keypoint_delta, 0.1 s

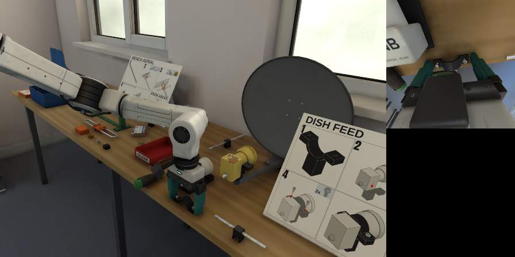R -10 512 663, 0 100 0, 71 0 -70, 94. Base. Camera 526, 1 39 92, 100 -2 0

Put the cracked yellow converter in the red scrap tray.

R500492500500501500500501500 B500500500
